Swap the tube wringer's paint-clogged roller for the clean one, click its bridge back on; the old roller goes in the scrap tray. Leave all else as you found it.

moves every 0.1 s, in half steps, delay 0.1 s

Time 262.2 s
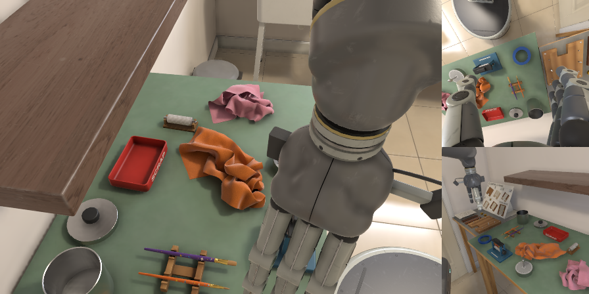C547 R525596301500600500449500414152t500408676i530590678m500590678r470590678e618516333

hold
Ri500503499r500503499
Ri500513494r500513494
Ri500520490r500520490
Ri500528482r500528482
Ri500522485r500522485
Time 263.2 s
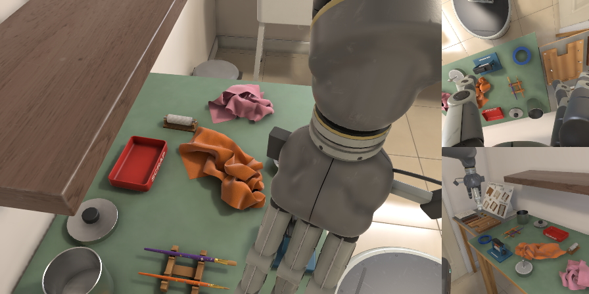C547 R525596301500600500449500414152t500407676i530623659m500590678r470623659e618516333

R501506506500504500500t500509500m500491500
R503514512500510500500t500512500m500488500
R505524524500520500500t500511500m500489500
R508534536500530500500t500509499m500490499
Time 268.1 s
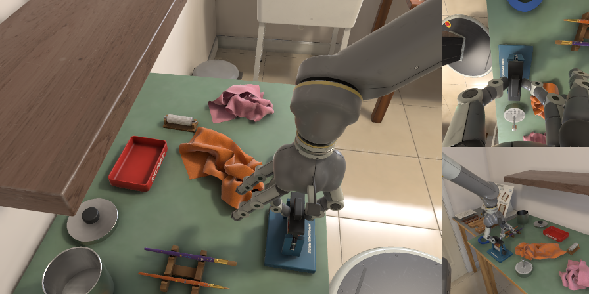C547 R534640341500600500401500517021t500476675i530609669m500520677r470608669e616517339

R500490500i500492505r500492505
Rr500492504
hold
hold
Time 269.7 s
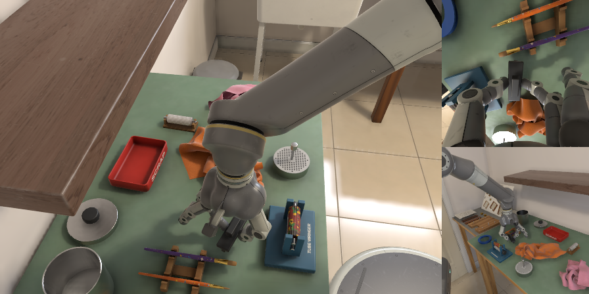C547 R503658340499600502413498550021t500476675i530600675m500520678r470595676e585530339

R500524500
R500516500
R501510498
hold
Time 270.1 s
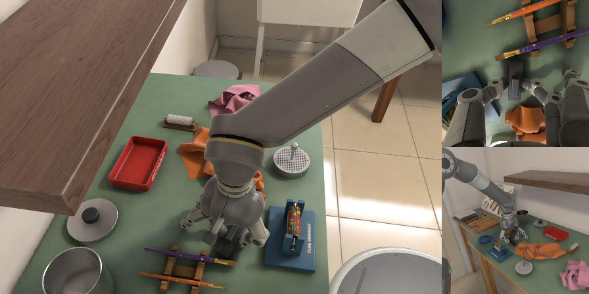C547 R503663340498600502413497550021t500476675i530600675m500520678r470595676e582533339

hold
Rt500514495m500478491
Rt500504499m500493498
Rt500499500m500501500
R500500500t500498500m500502500
R500490500t500497500m500503500
R500474500t500496500i500502499m500504500r500502499
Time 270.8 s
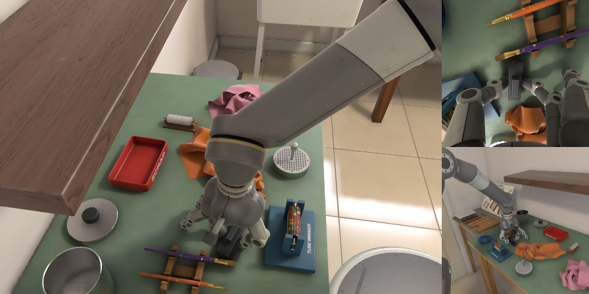C547 R503663340498600502413497550026t500474675i530600675m500523678r470595676e582532339

R502452501t500492500i500513492m500508500r500515492
R504436501t500494500i500514491r500517491
R520428500500494500500t500497500i500514491r500516490
R539428501500486500500i500512491r500516489
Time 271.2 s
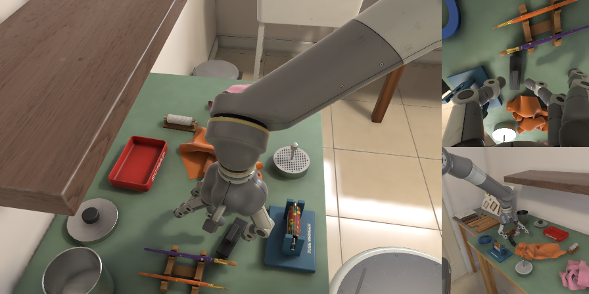C547 R504651340497600502413497549040t500467675i530611668m500530678r470609669e587529339

R559434501500480500500t500500501i500511491r500513490
R573444502500476500500i500506495r500510492
R579460501500474500500i500505496
R580474502500474500500i500505496r500504496
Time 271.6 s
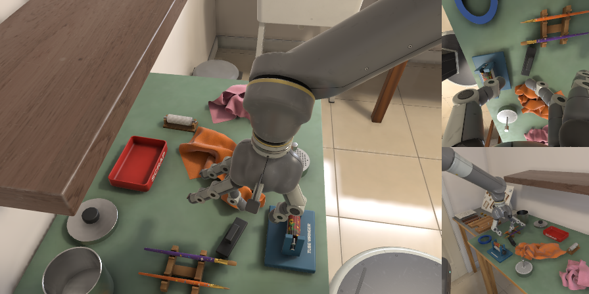C547 R518637341496600501406495534041t500467676i530620661m500531678r470621660e604521339

R572498500500478500500
R559518501500482500500
R539526501501488498500
R522524501500492497500i500501499
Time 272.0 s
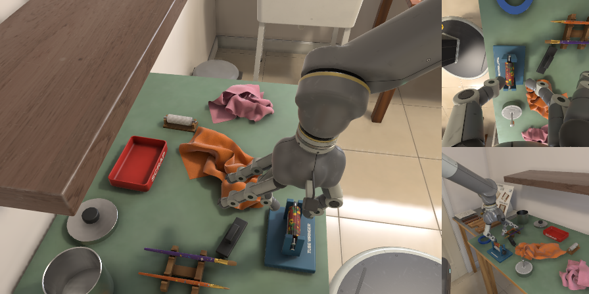C547 R532638341494600501402494519041t500467676i530624658m500531678r470621660e619516338

R508514499
hold
hold
R500500500
R500502500
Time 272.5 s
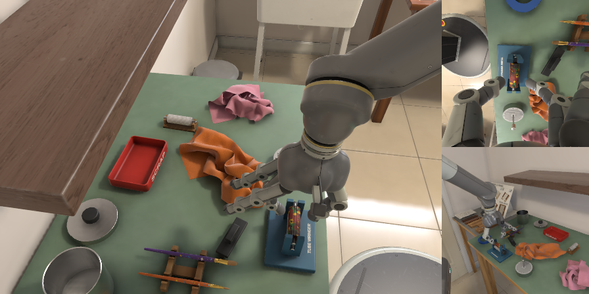C547 R534641341495600500401495516041t500467676i530625657m500531678r470621660e619516338

R500514500
R500526500502498501500
R497536500
R500540500500500500500
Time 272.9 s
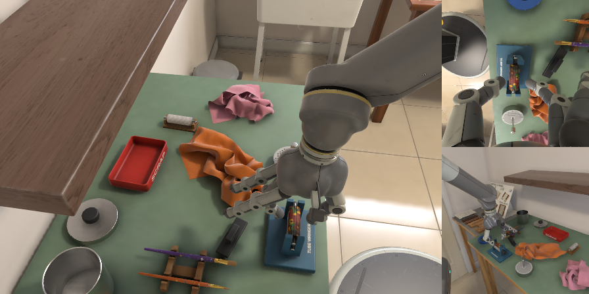C547 R534645341495600501401495516041t500467676i530625657m500531678r470621660e617517339

R500534500
R500522500
hold
hold
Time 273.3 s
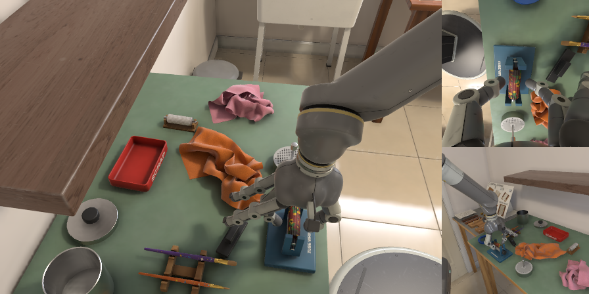C547 R534651341495600501401495516041t500467676i530625657m500531678r470621660e612518339

hold
Rt500506500m500495500r500504497
hold
Rt500506500m500495500
Rt500506500m500495500
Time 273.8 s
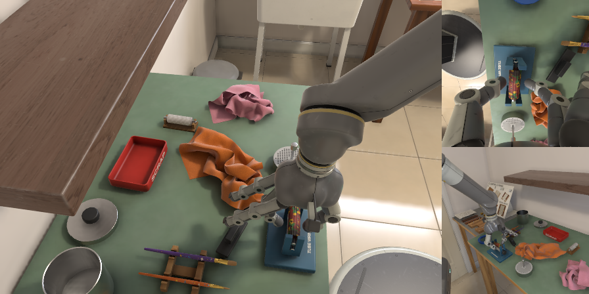C547 R534651341495600501401495516035t500470676i530625657m500528678r470623658e612518339

Rt500506500m500495500
Rt500506500m500495500
Rt500501500m500495500
Rm500495500
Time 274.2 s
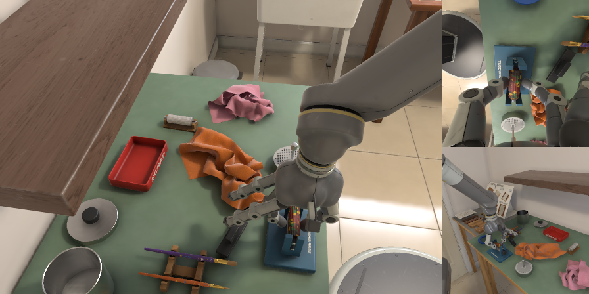C547 R534651341495600501401495516024t500476676i530625657m500523678r470625657e612518339

Rm500495500
Rt500502499m500499500
Rt500507498i500498502m500494498r500498502
Rt500511496i500493506m500488495r500493506
Rt500514495m500483493
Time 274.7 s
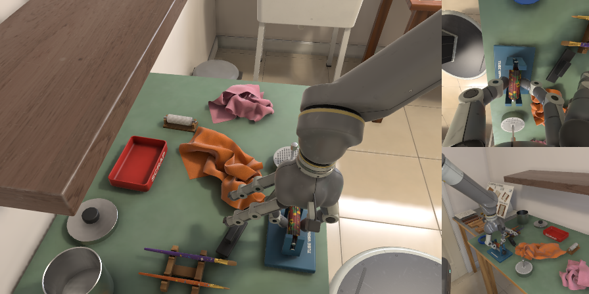C547 R534651341495600501401495516021t500476676i530625657m500519678r470625657e612518339

Ri500492506r500493506
R500494500i500492506r500492506
R500482500i500492506r500492506
R499466502i500492505r500492506
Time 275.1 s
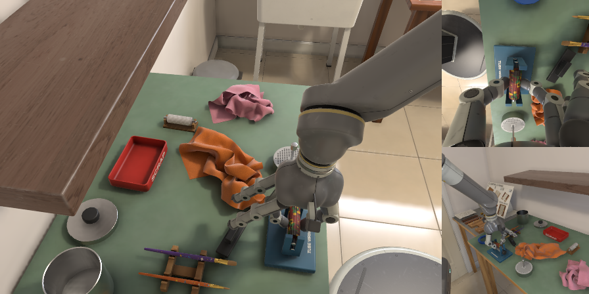C547 R534651341495600501401495516018t500477676i530615664m500519678r470616664e613518339

R499454502i500492505r500492505
R494448505497502500500i500492505m500483493
R482450514493506502500i500492505r500497502
R464458526488512506500i500492504r500496502
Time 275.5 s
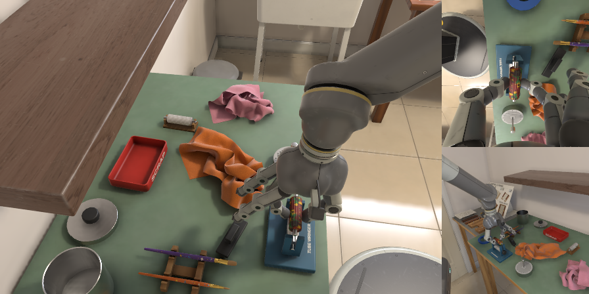C547 R533642341494600500402494516018t500477676i530606671m500519678r470606671e618516339

R447468538483518510500
R436476547478520513500r500498501
R432480552477522515500i500496502r500497501
R432484552477522515500
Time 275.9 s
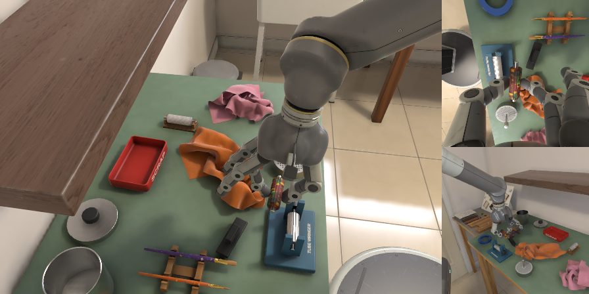C547 R522634348487599489405491529018t500477676i530598675m500519678r470602673e616517342

R432488552477524515500
R432490552477524515500r500496502
R432492552475524517500r500495502
R431494551475524517500
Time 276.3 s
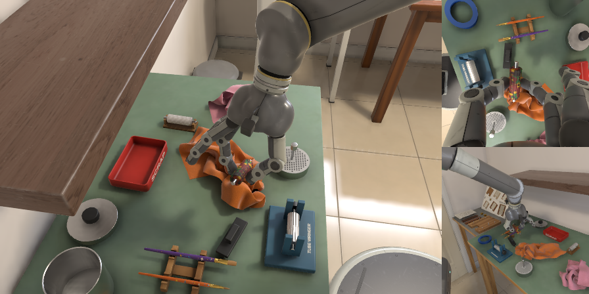C547 R506631359474593475413488547018t500477676i530595677m500519678r470599674e607520349

R431496551475524517500
R432498549475522517500
R432502549477522515500
R431506551477524515500e460532540
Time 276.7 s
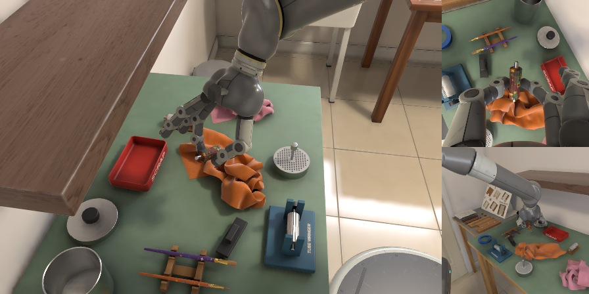C547 R491630370459584464423490564018t500477676i530595677m500519678r470595676e598526358

R428514551478524516500
R427522553481520516500
R425534554485514511500
R422542552491510506500
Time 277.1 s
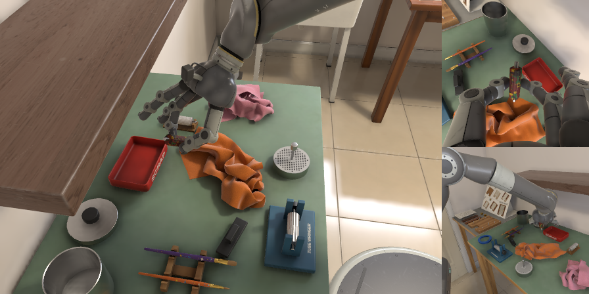C547 R474632382445573459436494576018t500478676i530595677m500519678r470595676e588534368

R421546551
R427542548500502503500
R435540544
R445532534
